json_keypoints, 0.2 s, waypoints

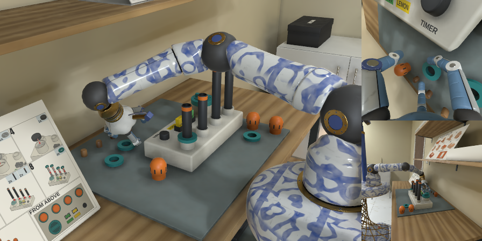R 664 -63 880, 12 -64 -76, 14 77 -63, 75, tips 0 -51 147, 18 10 147, -57 33 147. Base. Camera -24 709 1433, 50 -74 -45, -84 -55 -2
{"arm": {"points": [649.8, 13.9, 971.0, 657.6, -99.5, 909.8, 670.8, -26.2, 850.0], "thumb": [0.0, -50.5, 146.5], "index": [18.4, 10.4, 146.8], "middle": [-56.9, 32.6, 146.7]}, "base": [0.0, 0.0, 0.000]}

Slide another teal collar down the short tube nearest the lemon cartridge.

{"arm": {"points": [651.6, 14.4, 962.3, 657.9, -100.0, 902.8, 673.4, -28.0, 842.3], "thumb": [0.0, -50.7, 146.5], "index": [18.4, 10.3, 146.9], "middle": [-56.6, 32.5, 146.7]}, "base": [0.0, -0.1, 0.000]}
